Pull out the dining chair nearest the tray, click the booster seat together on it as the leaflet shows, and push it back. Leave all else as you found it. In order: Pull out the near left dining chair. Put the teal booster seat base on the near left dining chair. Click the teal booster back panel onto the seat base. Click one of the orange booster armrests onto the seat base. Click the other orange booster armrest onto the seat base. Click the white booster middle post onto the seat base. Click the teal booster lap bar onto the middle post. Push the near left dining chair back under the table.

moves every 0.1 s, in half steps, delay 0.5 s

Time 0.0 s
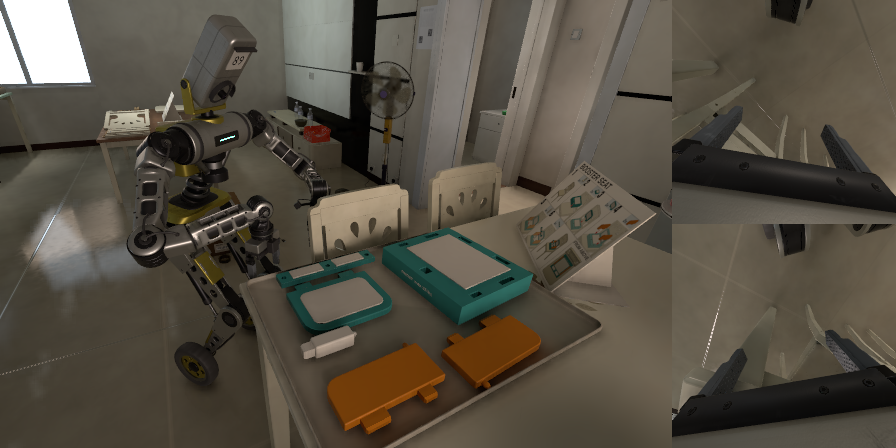C527 R449655474500600500540500592110e388610437 L487670552500600500540500591110e468620621

hold
B499500502
B497500508
B495500517
B492500526
B489500534
R501500502 B486499541
L499500503 B484499548
B483499554
B481499560
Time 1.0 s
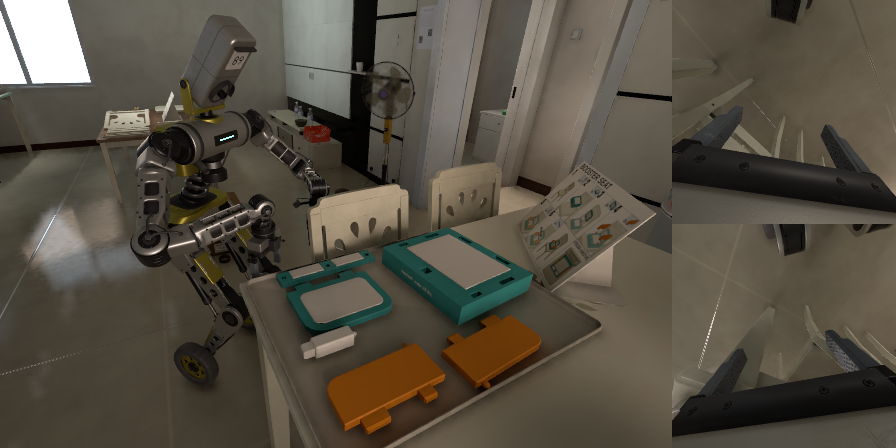C527 R451655477500600500537500593110e390610438 L486670556500600500537500593110e466620624

B479499566
B477499571
B476498575
B475498578
R500500500 L500500500 B474498580
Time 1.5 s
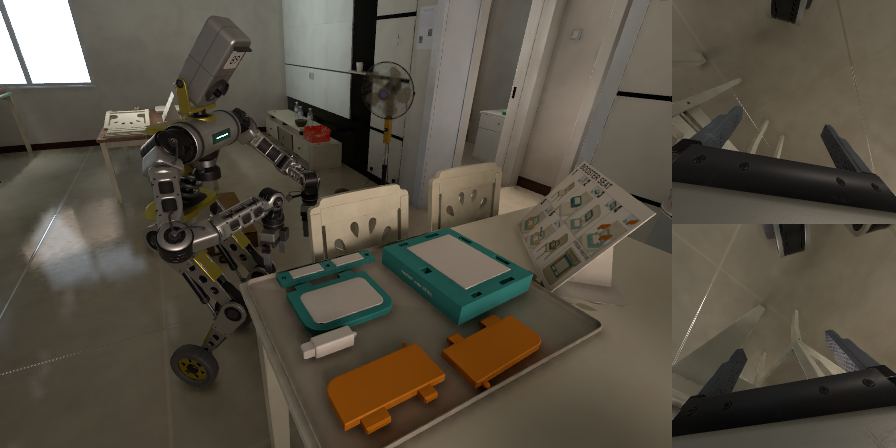C527 R455655492500600500520500598110e402610443 L476670577500600500520500598110e445619639

B474498581
B474498581
B474498581
B474498580
B475498578
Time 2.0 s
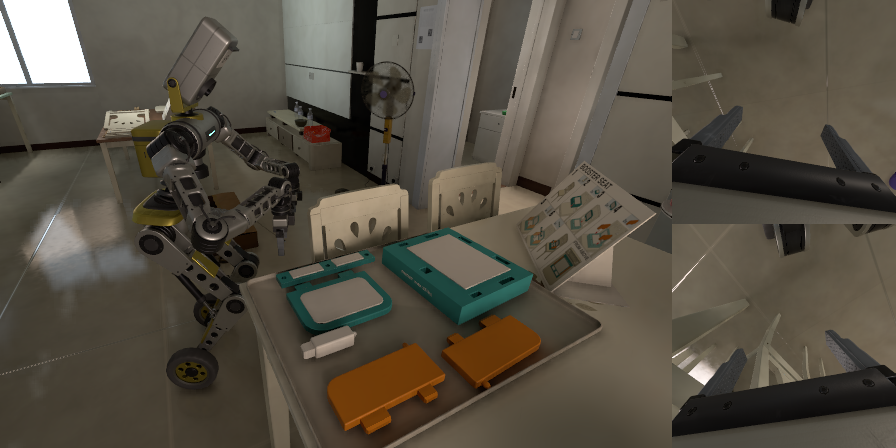C527 R457655518500600500492500600110e419610454 L453670604500600500492500600110e408619655

B476498574
B477499570
B479499566
B481499561
B483499555
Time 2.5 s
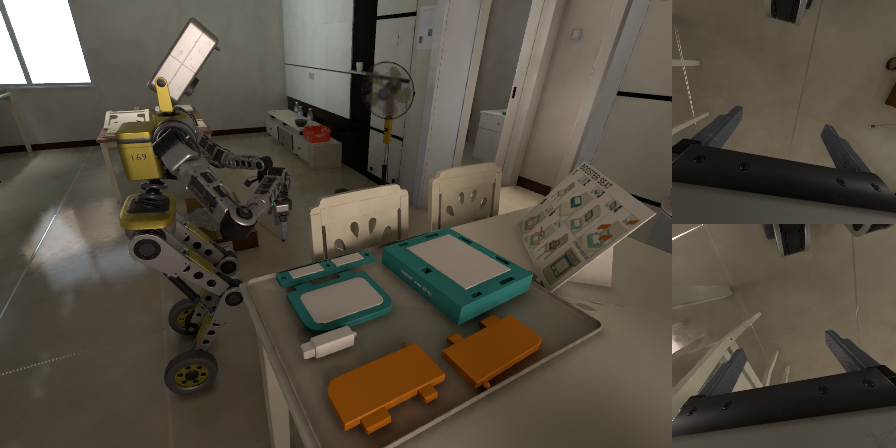C527 R451655544500600500462500592110e434610473 L420670626500600500462500592110e361619660

B484499548
B487500541
B489500533
B492500525
R501500499 L501500499 B495500517
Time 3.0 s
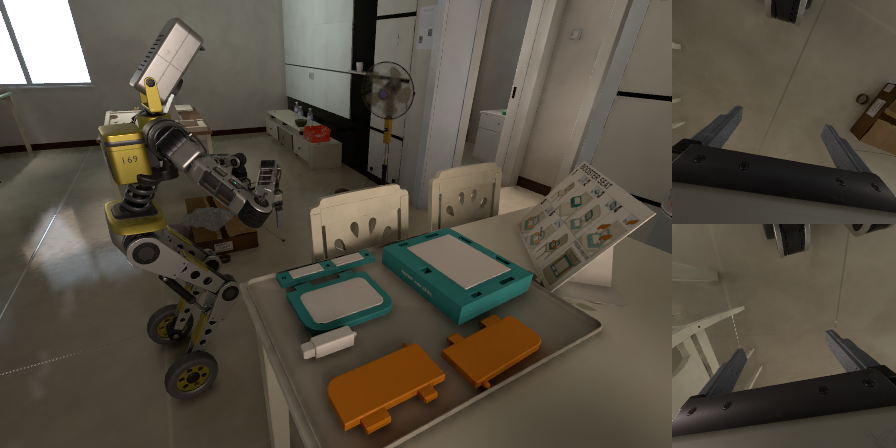C527 R439655564500600500440500580110e442610491 L390670635500600500440500580110e323619653

R501500499 L503500500 B498500508
B501500502
B508500500
B516500500
B524500500
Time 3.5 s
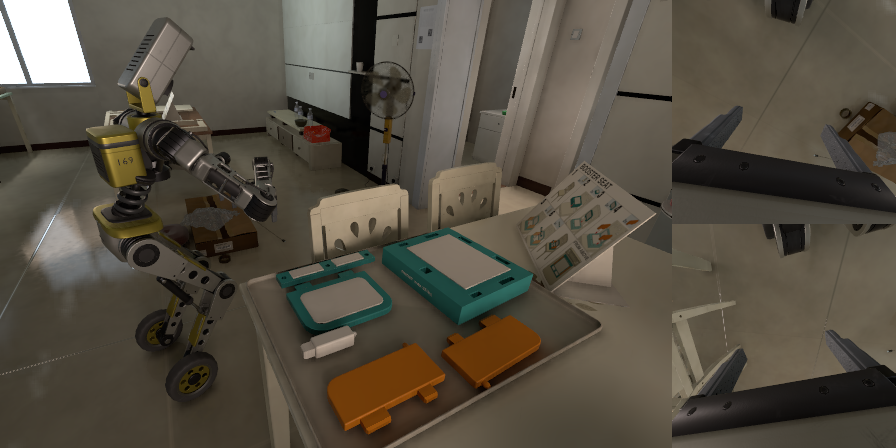C527 R432655573500600500430500571110e443610502 L373669637500600500430500571110e302619645

B531500500
B539500501
B545500501
B551500501
B556500500
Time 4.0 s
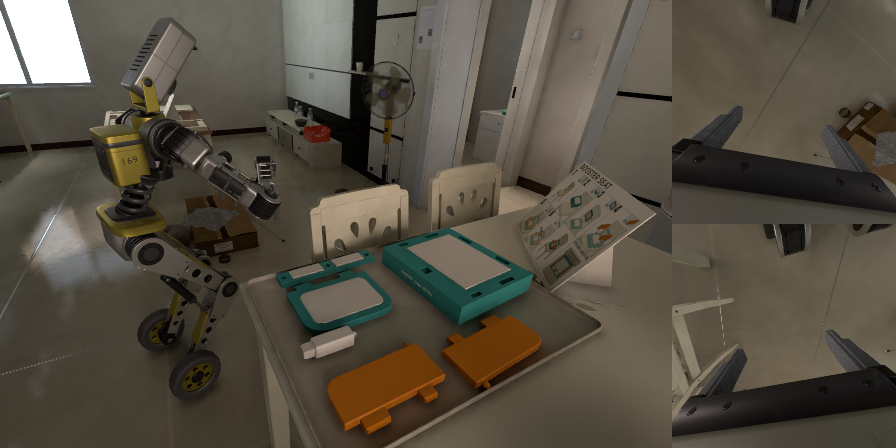C527 R435655577500600500429500571110e446610506 L376669640500600500429500571110e303620647

B561500500
B564500501
R500500500 B567500501
B569500501
B570500501
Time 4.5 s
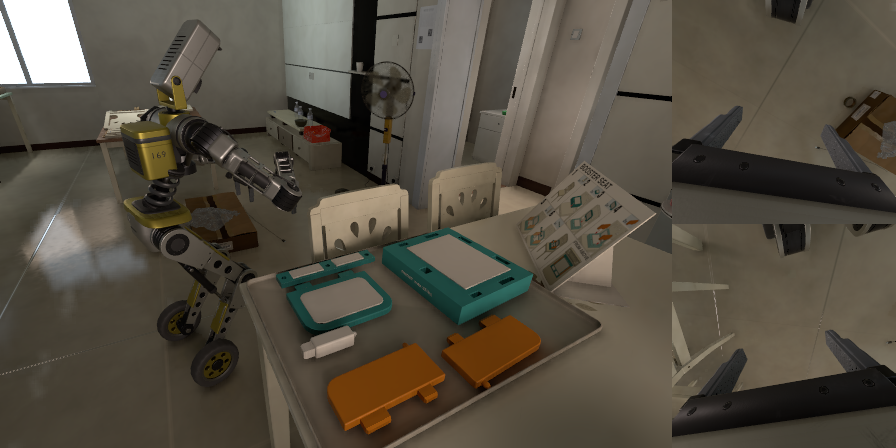C527 R451655594500600500429500570110e462610522 L392669657500600500429500570110e318620662

B570500501
B570500500
B568500500
B566500501
B562500501
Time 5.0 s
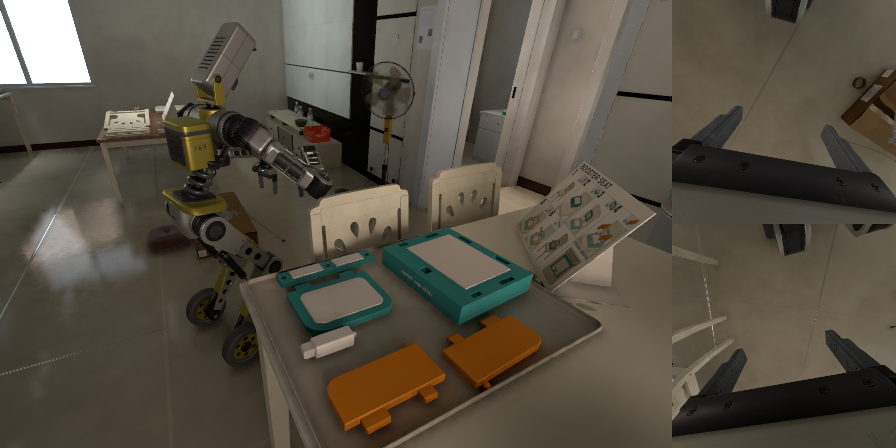C527 R477655620500600500429500570110e487610547 L418670684500600500429500570110e343620688

B558500501
B552500500
B547500500
B541500500
B534500501
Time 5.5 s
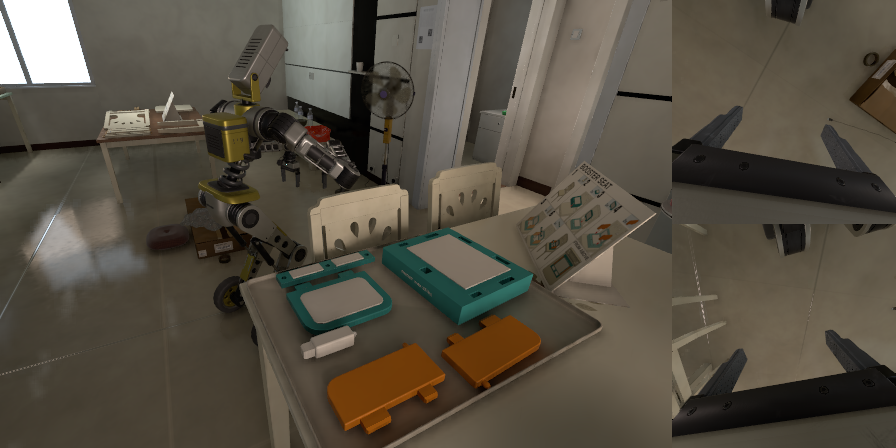C527 R503655647500600500429500570110e514610575 L444670710500600500429500570110e370620715

B526500501
B519500500
B511500500
B504500499
B501500496
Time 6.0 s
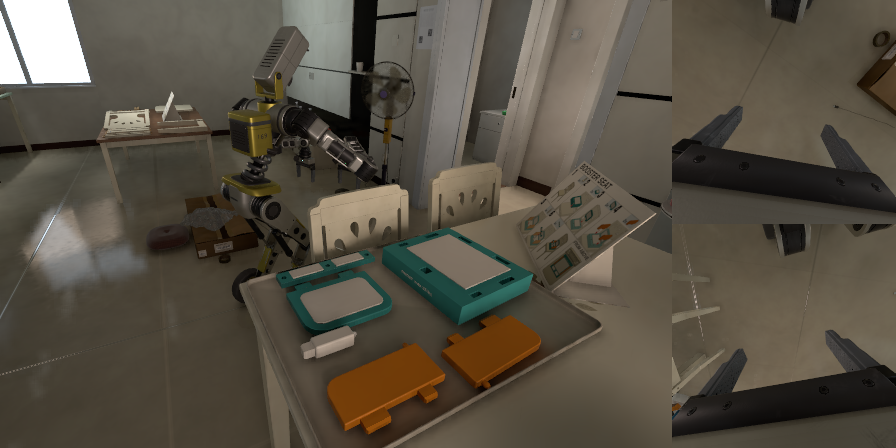C527 R522655666500600500429500570110e533610595 L462670729500600500429500570110e389620735

B501500491
B503500484
B504500478
R501500499 L501500499 B505500472
B506500467
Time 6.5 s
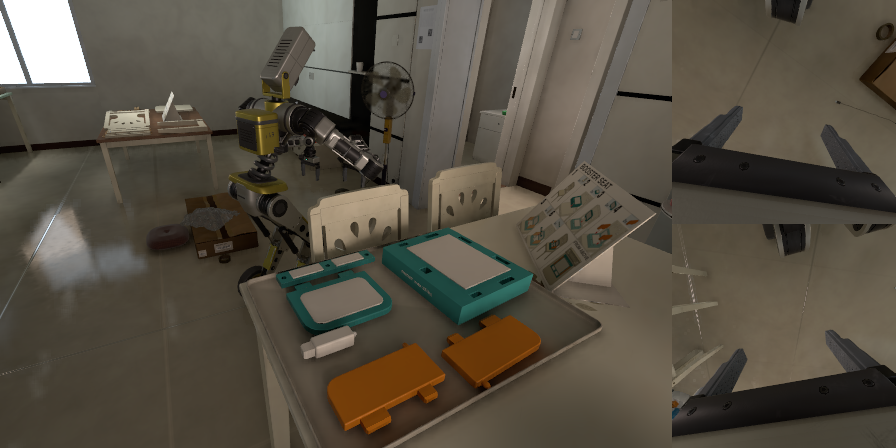C527 R527655671500600500429500570110e540610601 L467670734500600500429500570110e396620741

B508500461
B508500456
B509499451
B509499446
B510499441
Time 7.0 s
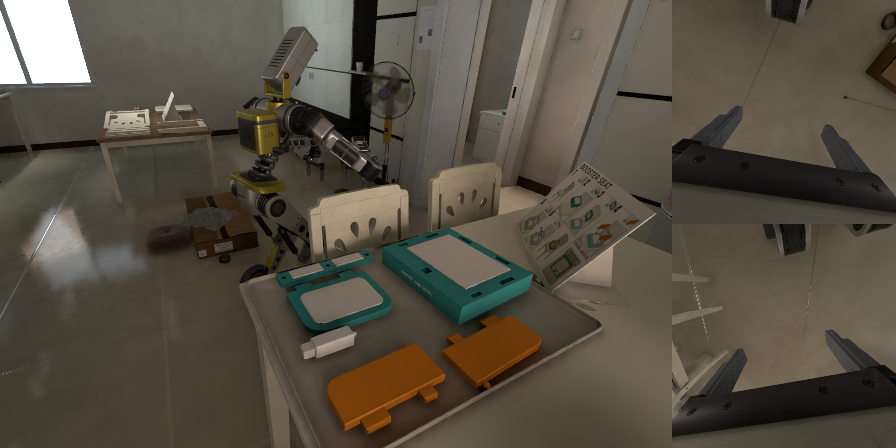C527 R530655664500600500434500575110e538610595 L476670732500600500434500575110e403620744

B511500437
B512500433
B513499430
R499500497 L501500498 B513499427
B513499424
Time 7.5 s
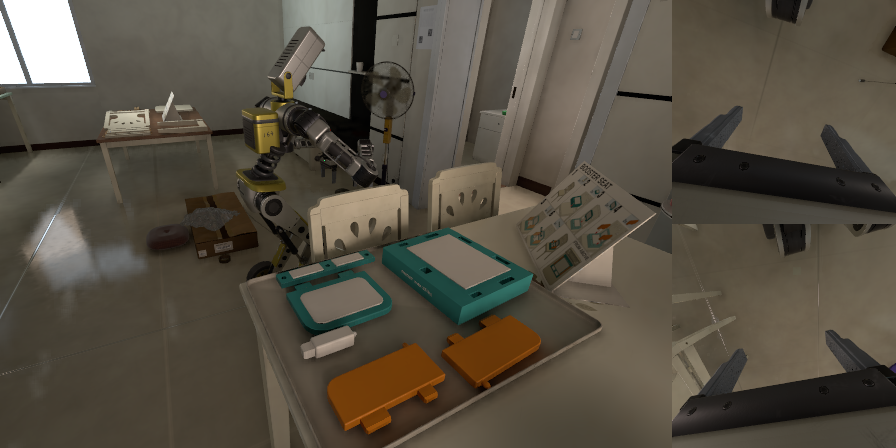C527 R537655649500600500449500586110e532610580 L496670725500600500449500586110e426620750

B513499421
B514499419
B515499417
B515499416
B515499416
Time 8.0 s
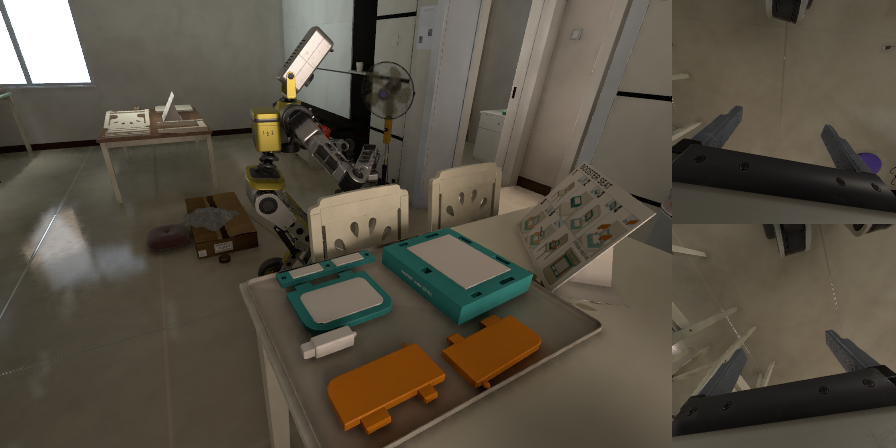C527 R541655624500600500474500597110e518610560 L522670709500600500474500597110e459620752

B515499416
B515499416
B514499416
B514498417
B514498418
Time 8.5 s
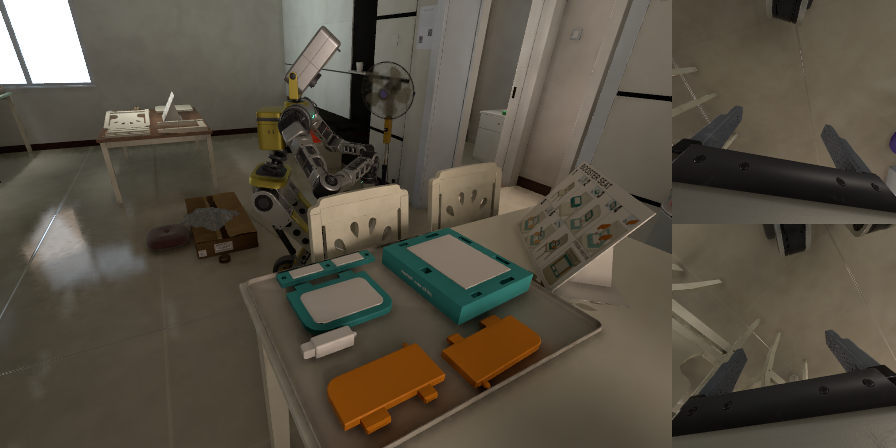C527 R536655596500600500505500600110e495610541 L545670682500600500505500600110e499620742

B514499420
B514500423
B513499426
B512499428
B512499431
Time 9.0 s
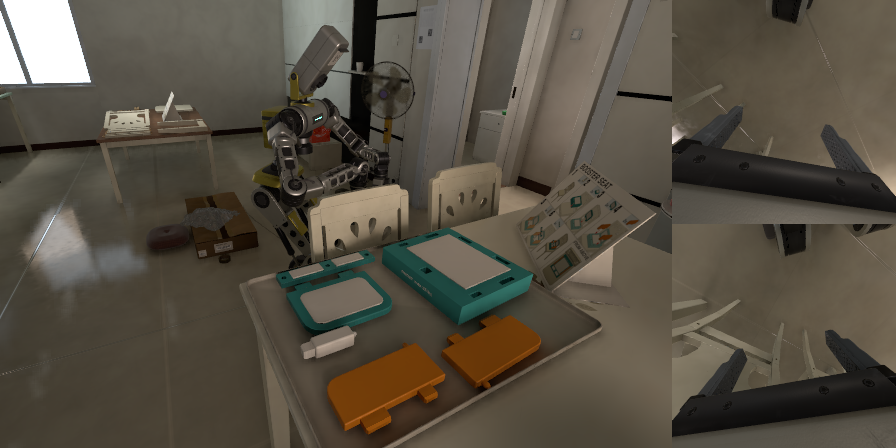C527 R523655569500600500537500593110e467610531 L559670649500600500537500593110e534620720

B512500436
B511500440
B509499444
R500500500 B509499449
B508500454
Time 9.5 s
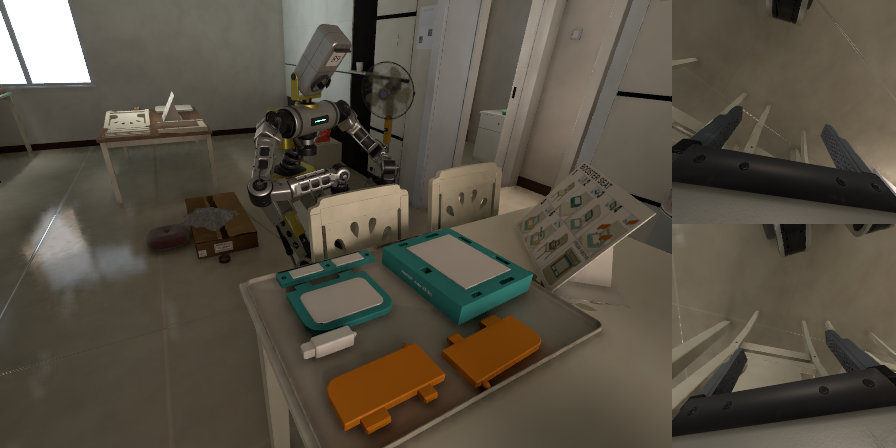C527 R505655550500600500562500579110e439610529 L561670616500600500562500579110e558620691

R503500500 L502500501 B507500459
B506500464
B505500470
B504500476
B503500482
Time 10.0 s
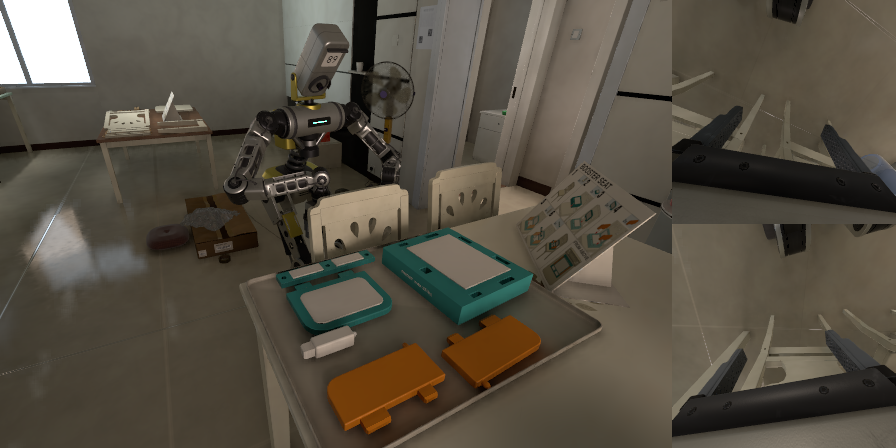C527 R488655540500600500577500564110e419610534 L557670592500600500577500564110e571620665

R502500501 L502500501 B502500488
B501500494
hold
hold
hold
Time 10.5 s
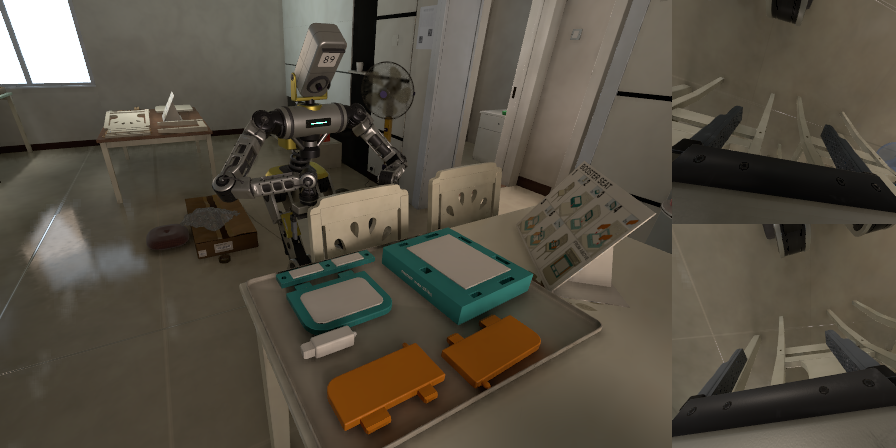C527 R478655536500600500584500554110e408610539 L553669580500600500584500554110e576620649

R500504500 L500506500
R500514500e500514500 L500514500e500514500
R500522500e500524500 L500522500e501524498
R500530500e500532500 L500528500e501532498
R500536500e500536500 L500534500e500536500
R500544500e499542502 L500544500e500542500
R500550500e499544502 L500550500e497544501
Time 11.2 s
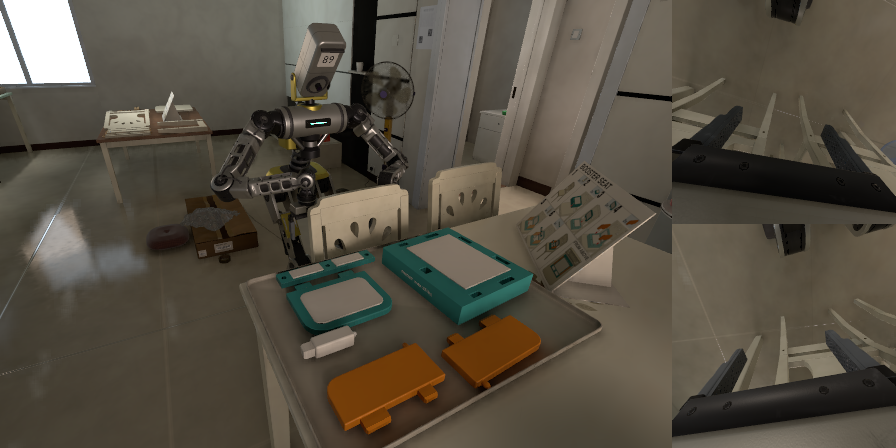C527 R477655535500600500585500553110e406610540 L553670578500600500585500553110e576620646

R500552500e499544502 L500552500e497544501
R500544500e499542502 L500544500e500542500
R500540500e500540500 L500540500e500540500
R500540500e500540500 L500538500e500540500
R500540500e500540500 L500542500e500540500
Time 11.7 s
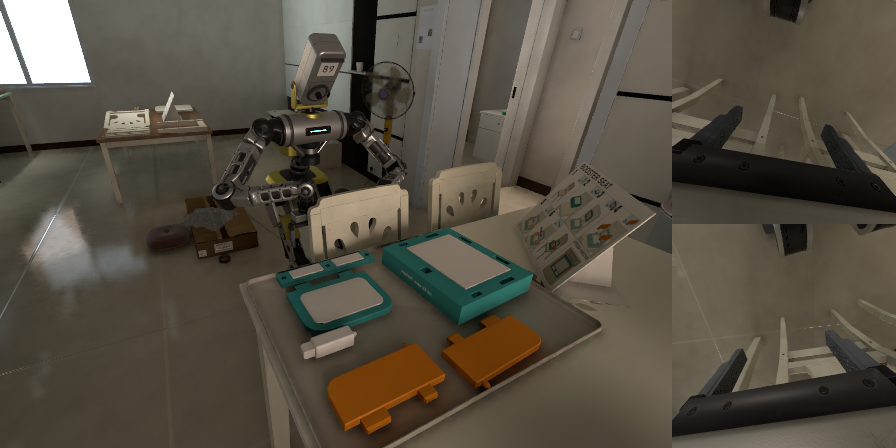C527 R477664535500600500585500553110e406619540 L553679578500600500585500553110e576629646

R500538500e500540500 L500540500e500540500
R500536500e500540500 L500536500e501540498
R500540500e500540500 L500538500e501540498
R500540500e500540500 L500540500e500540500
R500542500e500540500 L500542500e500540500
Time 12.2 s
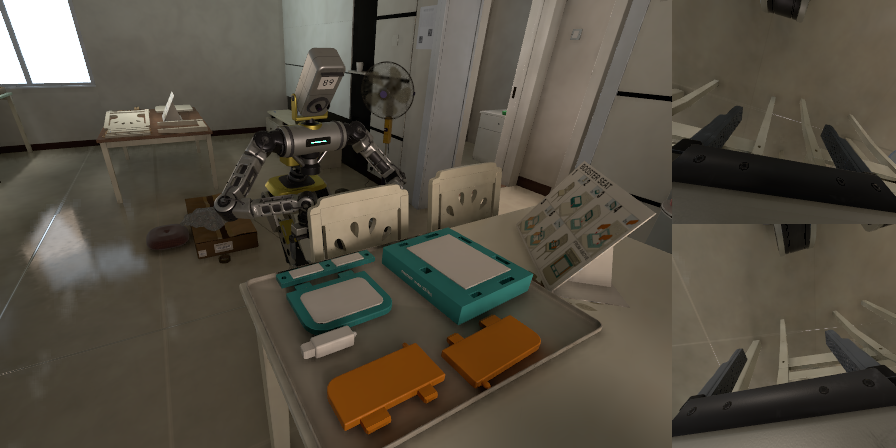C527 R477677535500600500585500553110e406631540 L553692578500600500585500553110e576640647

R500540500e500540500 L500540500e500540500
R500540500e500540500 L500538500e500540500
R500540500e500540500 L500540500e500540500
R500540500e500540500 L500540500e500540500
R500538500e500540500 L500538500e500540500
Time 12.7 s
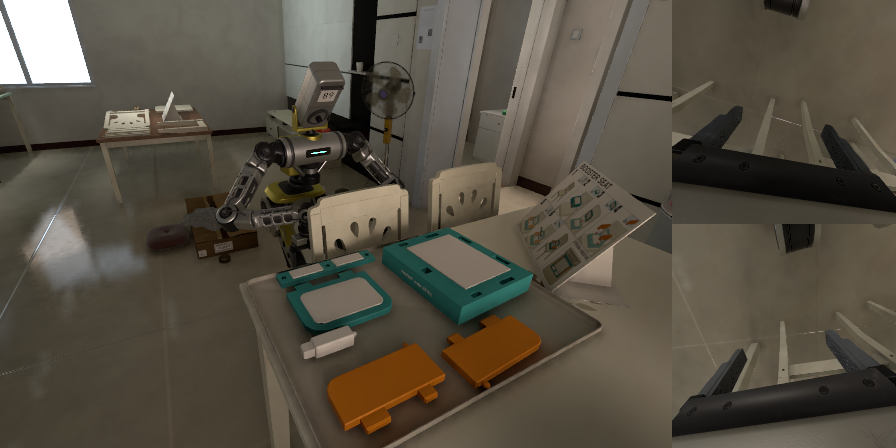C527 R477688535500600500585500553110e406642540 L553703578500600500585500553110e576651647

R500538500e500540500 L500540500e500540500
R500540500e500540500 L500542500e500540500
R500542500e500540500 L500542500e500540500
R500540500e500540500 L500540500e500540500
R500538500e500540500 L500538500e500540500
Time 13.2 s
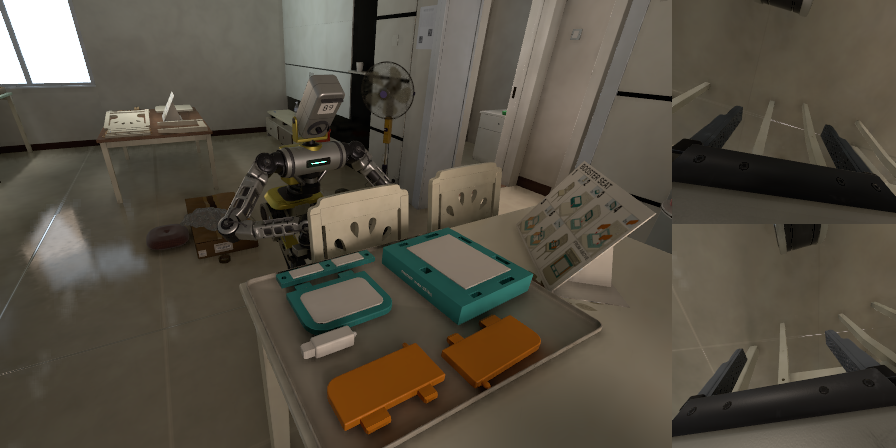C527 R477699535500600500585500553110e406653540 L553714578500600500585500553110e576662647

R500538500e500540500 L500538500e500540500
R500540500e500540500 L500540500e500540500
R500540500e500540500 L500540500e500540500
R500540500e500540500 L500538500e501540498
R500536500e501540498 L500536500e501540498
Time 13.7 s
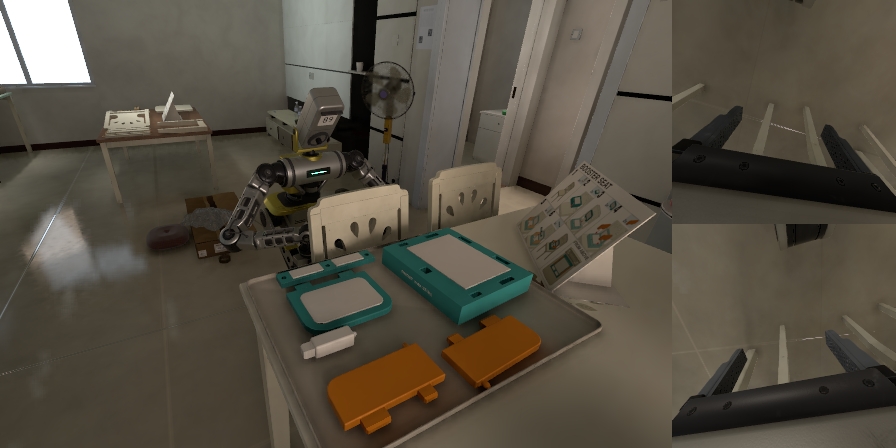C527 R477710535500600500585500553110e406664540 L553725578500600500585500553110e576673647

R500530500e502538497 L500532500e501540498
R500524500e499530497 L500524500e501532498
R500516500e501518498 L500514500e501518498
hold
hold
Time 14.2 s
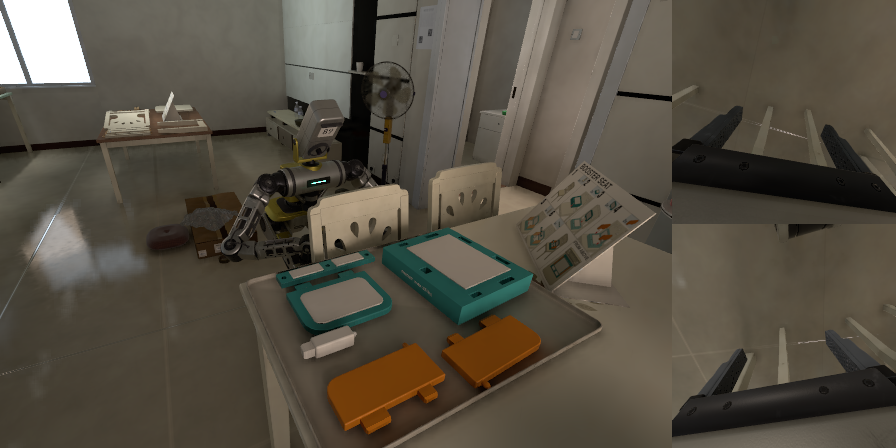C527 R477721535500600500585500553110e406675540 L553736578500600500585500553110e576684647

L500502500
hold
hold
R504508493495488501493 L501502494496514495494
R508516484488476504481 L505504487491528492484
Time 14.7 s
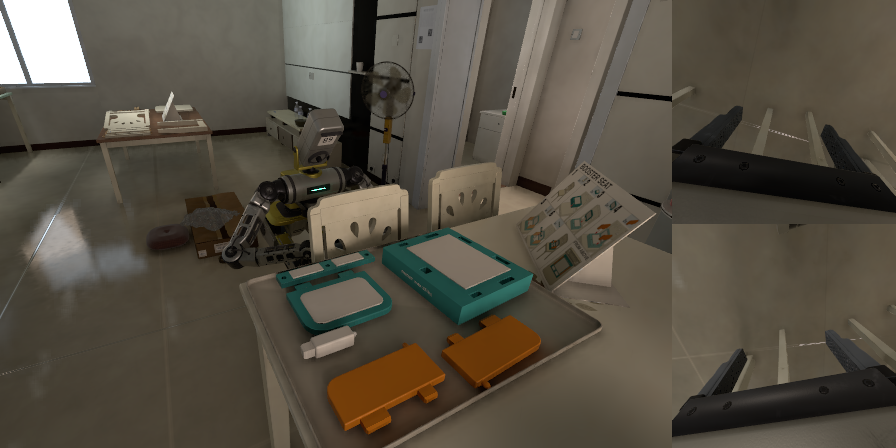C527 R477726535500600500585500553110e406681540 L553741578500600500585500553110e576691646

R511522474481466508500 L510504480488542488500
R515524467476458509493 L510504476485550486490
R516526465473454510500 L509504473482554483500
R514526464474454512500 L509506473482556483500
R510526464473454514500 L509506473485556479500
R512526465475454515500 L509504473487554476500
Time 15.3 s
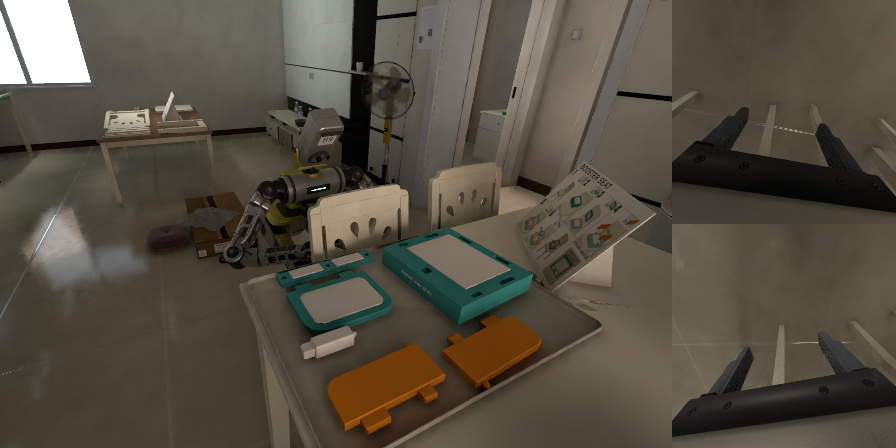C527 R478728533498600494578506562091e407681539 L554742576504600495592498540094e577690646

R509526466475454518500 L509502473488552474500
R508524467474454520500 L509504473489552472500
R506522471474456520500 L509502473490552471500
R506518471474456520500 L511502474491550469500
R505518473475456522500 L511502474492548467500
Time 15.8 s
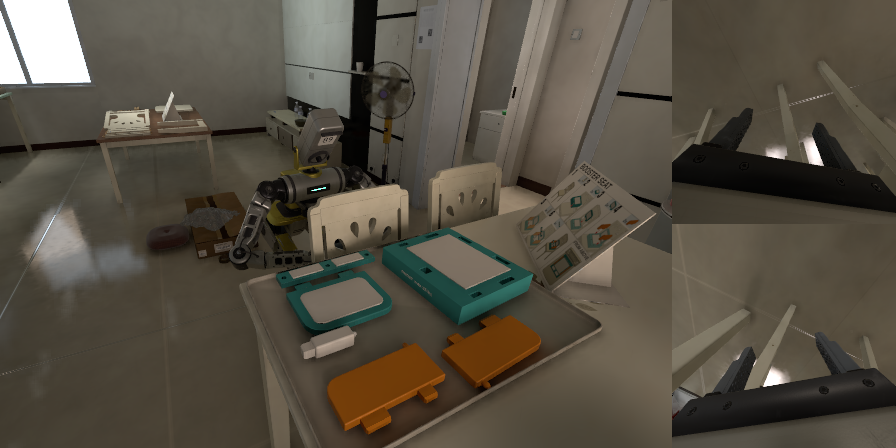C527 R482736523495595468543531585084e413681537 L556743569514596476598483490084e580687647

R504518474474458524500 L511504474494548464500
R504516474474458524500 L508504475495546462500
R504514477475460527500e512492491 L508502475495546462500e507490488
R503510479474460529500 L509500473496544460500e505490487
R504508477474460529500 L511500474495540457500e502494485
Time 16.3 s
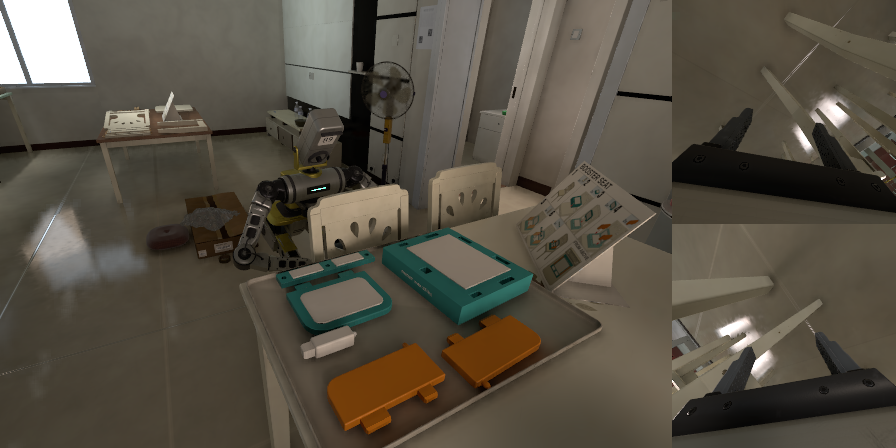C527 R484742515497583444497556583084e416680536 L559743562524587458574456450084e582685646

R503508479474462529500 L508502475496540456500e499496486
R505508480474462529500 L508502475499540455500
R505504480474462531500 L508500475500536453500
R504500481474464531500 L508500475499534451500
R504498481473466530500 L507500476500532449500
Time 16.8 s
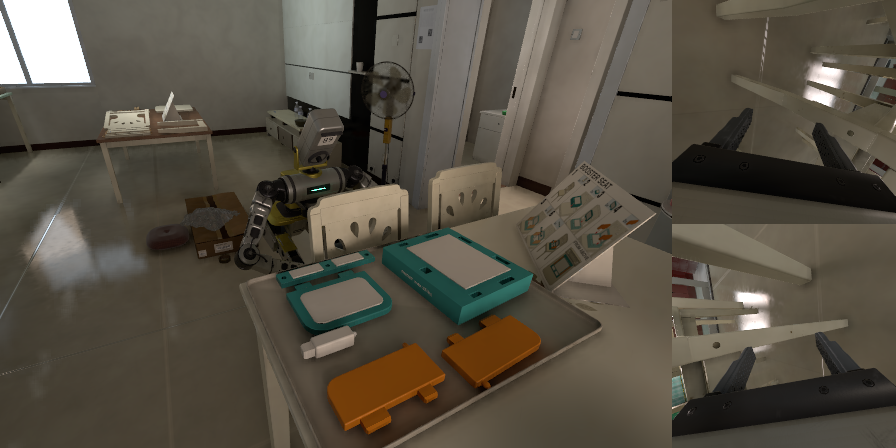C527 R485745508504566425452567557084e419679534 L562744554532575442526434429084e583683644

R506500482473466530500 L507500476503530448500
R506498482472466532500 L510500476503528448500
R506496482472466535500 L508500475501528447500
R506494482472466535500 L507500476502526445500
R508494484472468532500e511486490 L507500476503522444500
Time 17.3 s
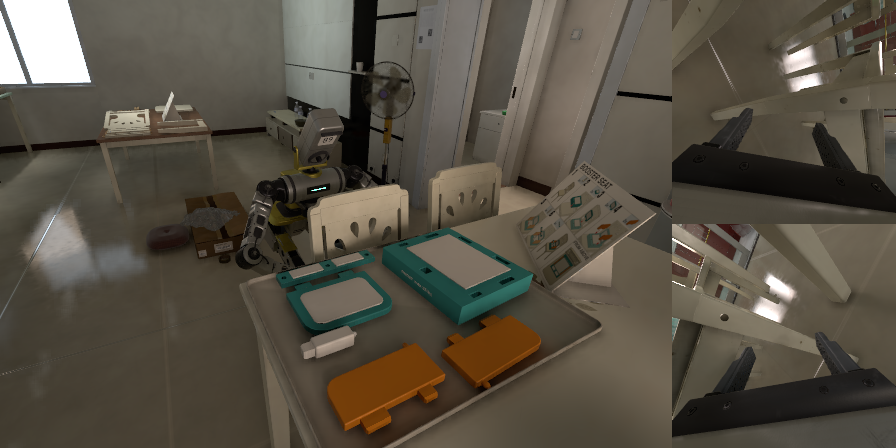C527 R486746502516549414420557517084e421678533 L564744547539558428469435431084e583682639

R505496487472470532500e506490494 L509500477505518445500e484502467
R505494487473472530500e490500501 L508500479503516448500e484500467
R502496489478476524500e481506505 L506498482502514457500
R502498492485482517500e483506506 L503500488502510469500
R502498497492492509500e491504504 L501500494502504485500
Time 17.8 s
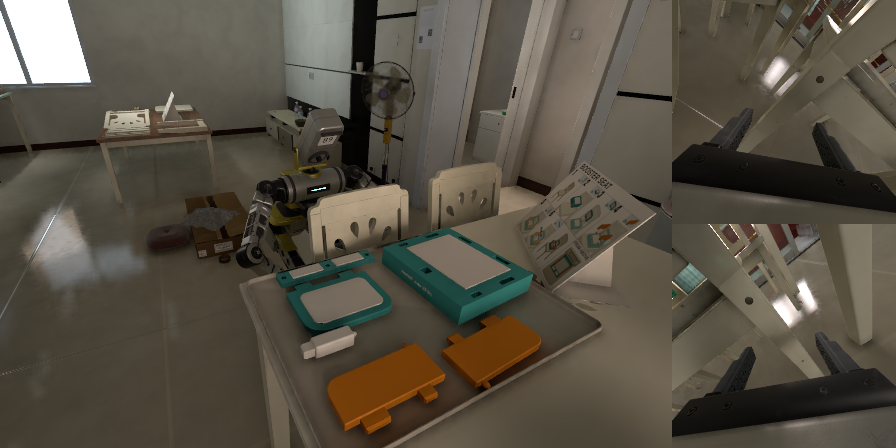C527 R488745498532532411407528477084e423676532 L566744541544538419425465443084e580683633

R501500498496498502500
R500500500 L500500500500500500500
hold
R501500498 L503502499
R514504485503498499500 L514506488500498500500
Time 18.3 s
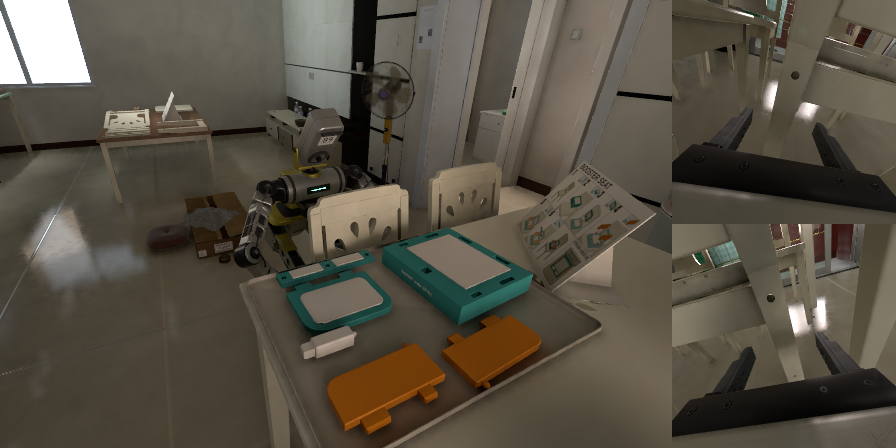C527 R490744495545523414411500454084e421675532 L568744536545522414412500453084e576683626

R528506468503496499496 L528508472500496500495
R532510454 L532510458500496500500
R532512450500498500496 L529512452500498500489
R529508452 L524508456
R522502459500500500470 L520500466500500500475
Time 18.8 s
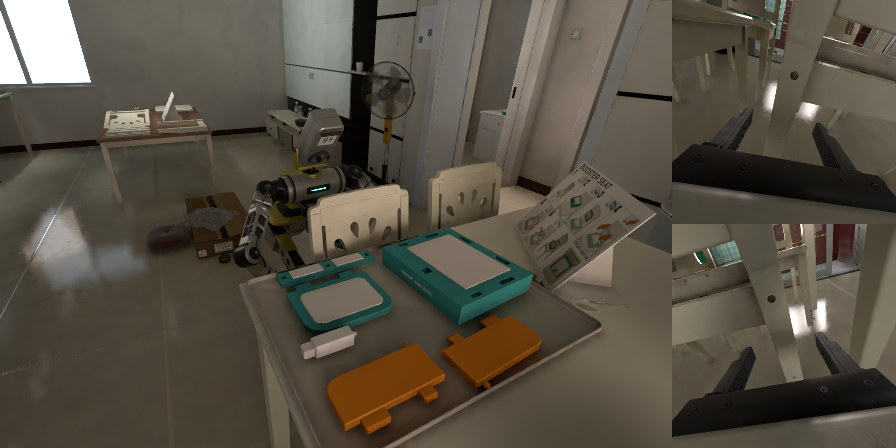C527 R490744494546523414412500453084e421676532 L568744535546522414412500453084e576684625

R514496473 L513492478
R506490485 L504486489
R505482496 L502482497
R501478498 L502480501
R500476500 L500478500
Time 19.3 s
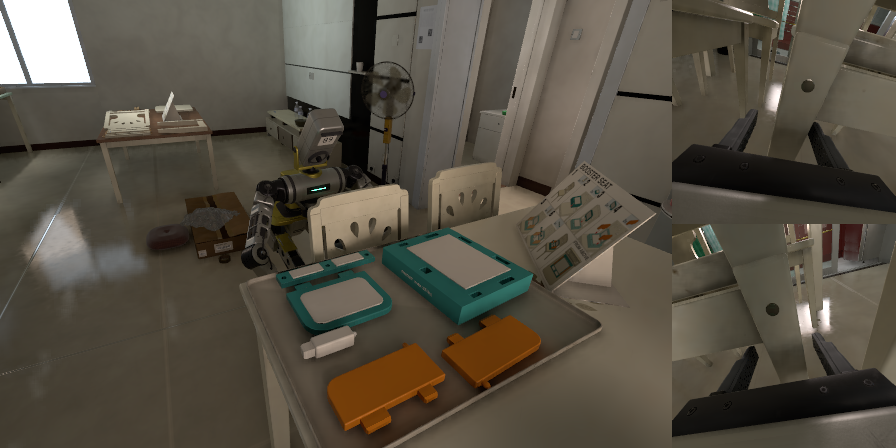C527 R498747482548523415413500451061e427677532 L576747524548522415413500451056e571685620

R501468498e493478489 L501470498
R502466497498500496460 L502468497496500500460
R504470498499500495460 L502474497495500501460
R499482497500500496460 L506484501497498501465
R504484500500498496490
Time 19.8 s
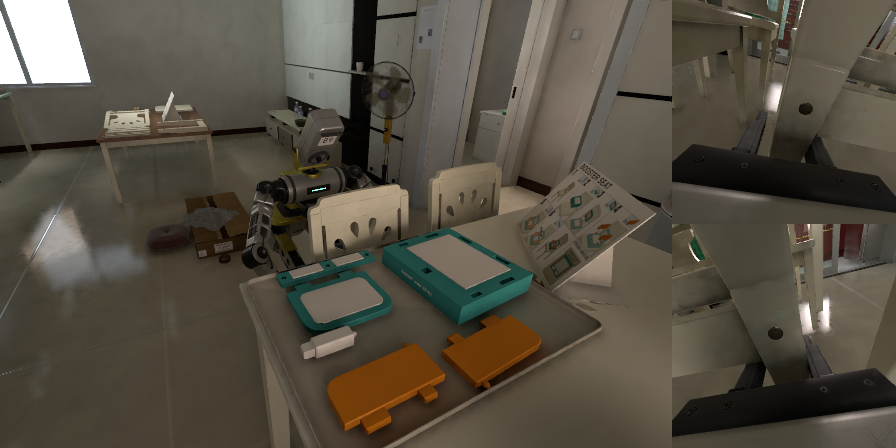C527 R500745479547524415413500451046e428675531 L577744522547523415413501451046e572683619

R505484499499498497490
R504484500499498497490
hold
hold
hold
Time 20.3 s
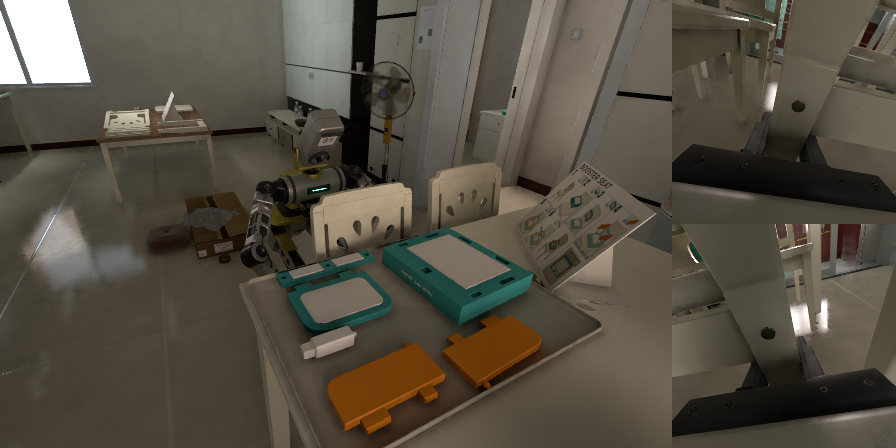C527 R499742479546524414412499452035e428673530 L577742522546523414412501453035e574682619

hold
B498500499
B491500499
B480500498
B470500497
B461500496
B453500496
R498486503501498498500 B445500495
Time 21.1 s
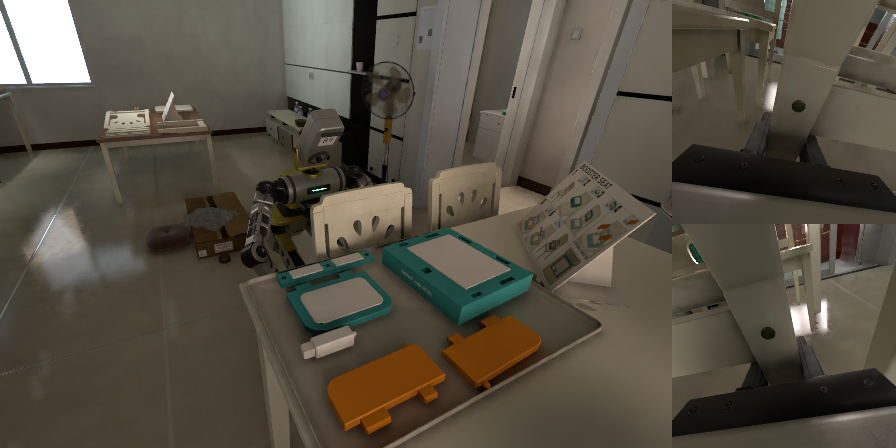C527 R499742479546523414412500453035e428674530 L577742522546523414412501453035e574681619

R501486503 B440500494
B436501493
B434501494
B433500494
L498488499498498499500 B434500494
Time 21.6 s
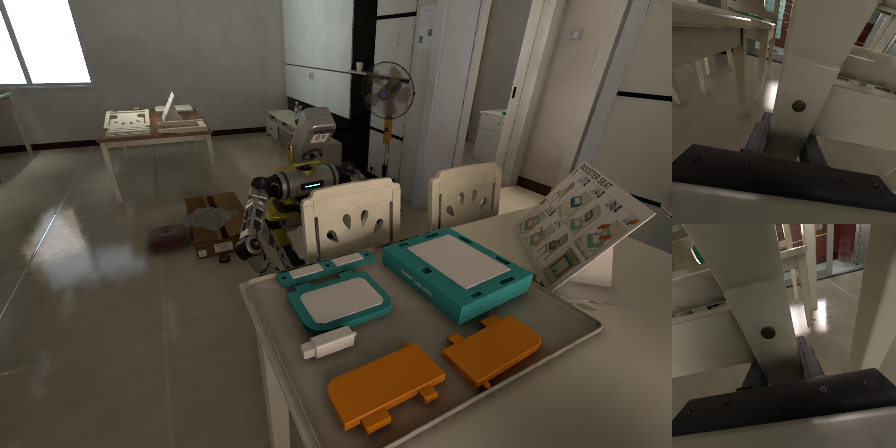C527 R489742493546523414412500453035e418674546 L567742536545524414411500454034e564681633

R499486502 L498488499 B436500494
B439501494
B445501494
B452500495
B459500496
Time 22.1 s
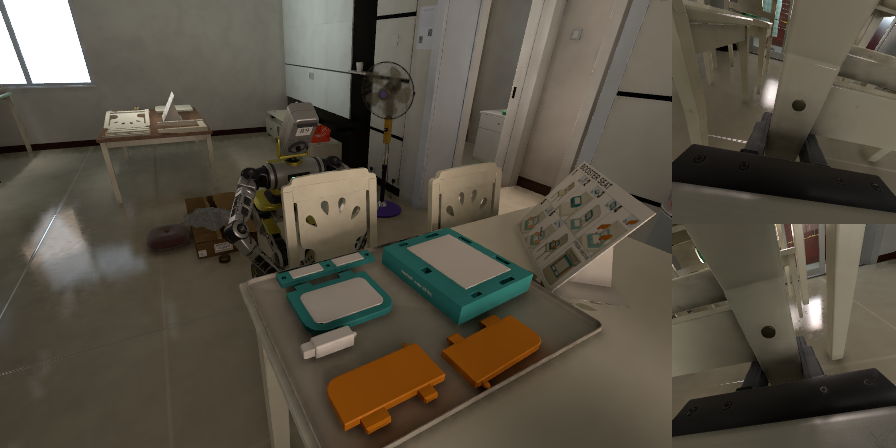C527 R467742523544524413411500455034e397673577 L546742564543523413411500455035e546682661

B468500497
B478500498
B488500499
B496500498
B499500491
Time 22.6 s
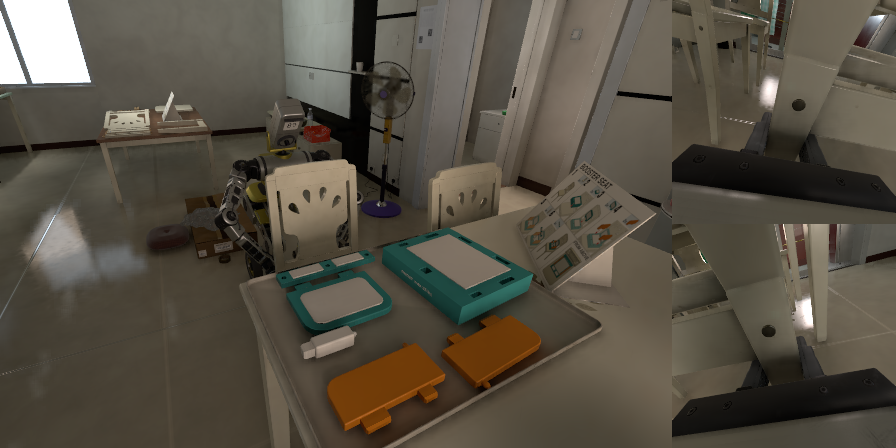C527 R448742551542523412410500457035e379673606 L528742590542523412410500457035e530682687

B498500479
R492488503 B495500467
R484488506 L491490487 B494500456
L490490487 B493500447
R487488506 B491500439
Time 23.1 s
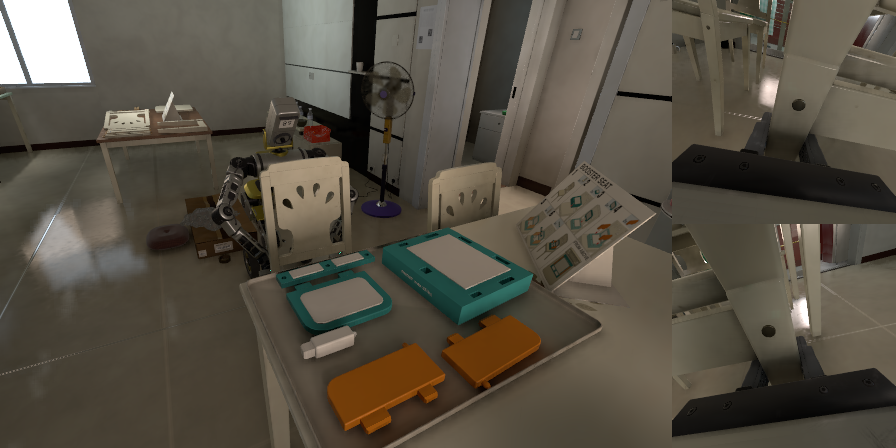C527 R442742560541523412409500458035e373673616 L522742598541523412409500458035e525682695

B490500433
R488490507 B490501428
R490482508 L490490491 B490501425
R490482508 B489501423
B489501422
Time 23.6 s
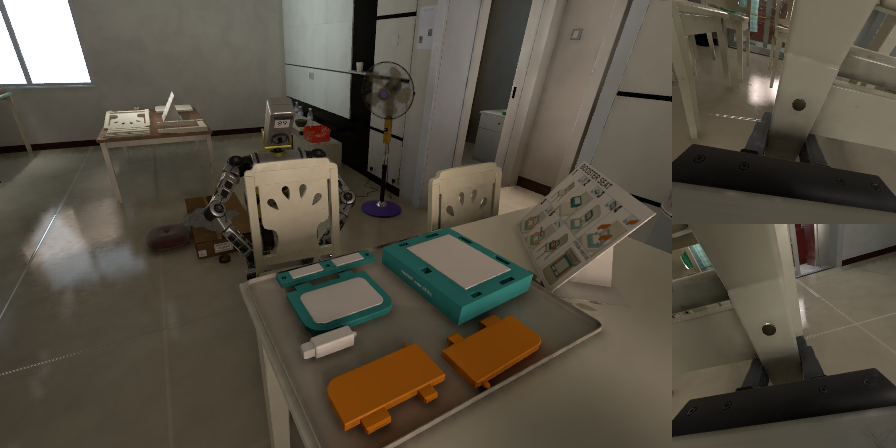C527 R420742561531524408405500468034e359673625 L505742589531523408405500468035e520682684

B490501424
B491500427
B491500433
B491501439
L491492497 B493501447
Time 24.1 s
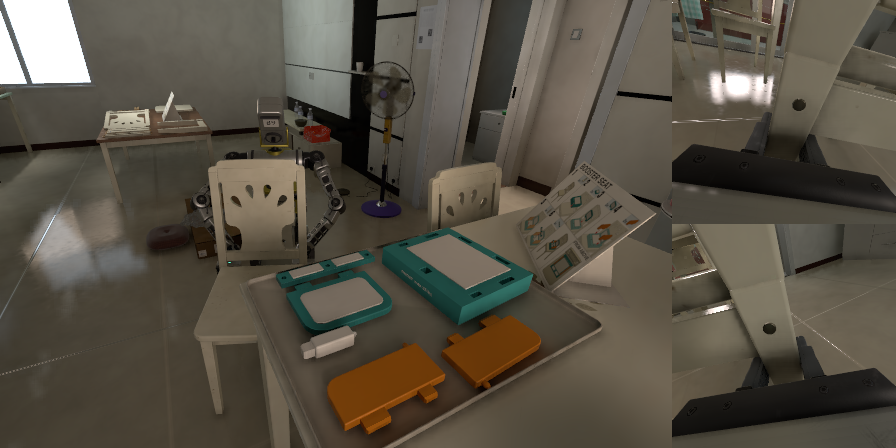C527 R375741573505524403400500494034e333672651 L464741576505522403400500495034e504682664

B494500457
R497486505 B496500467
L496490499 B497500478
R499486503 B499500490
R499486503 L496490499
